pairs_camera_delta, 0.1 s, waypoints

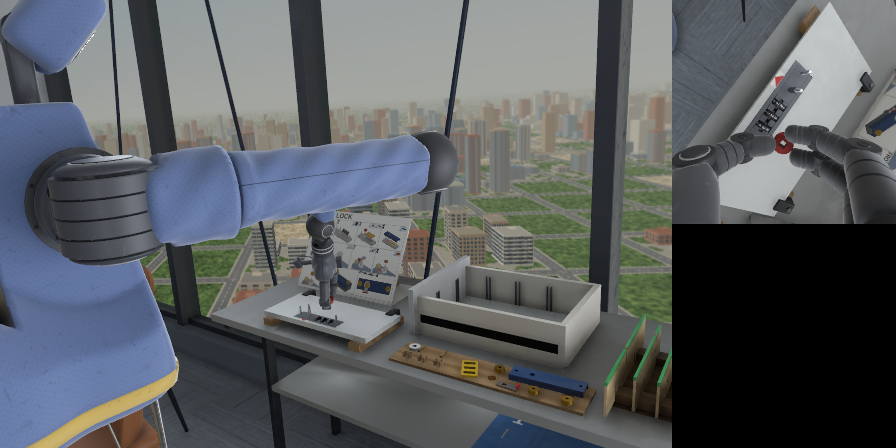R -24 220 1570, 7 82 56, 5 -57 82, 12, tips 0 -21 159, 15 10 160, -15 18 161. Base. Camera 684, -8 -97 -23

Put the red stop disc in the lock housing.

position x=-44 y=+1 z=+31 rotation rx=-12.7 ry=-1.3 rz=-1.2 grip=-12 thumb thumb_x=+0 thumb_y=+6 thumb_z=-3 index index_x=+0 index_y=-1 index_z=-2 middle middle_x=+0 middle_y=-8 middle_z=-5 | base forward=+0 left=+1 turn_left=+0.0
